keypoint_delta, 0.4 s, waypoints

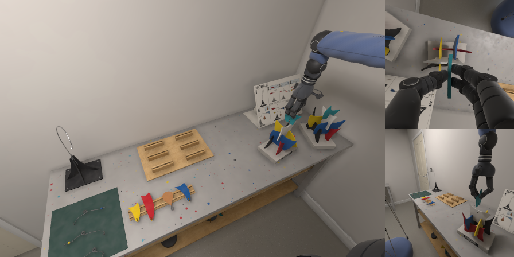R 529 626 779, -4 100 -3, -83 -5 -55, 0, tips 0 -12 176, 15 10 178, -15 10 177. Base. Head -15 43. Camera 922, 0 69 73, 100 1 0

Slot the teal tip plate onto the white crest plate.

R501517500503500501502500501t500522488i500482491m500484492 B500500500
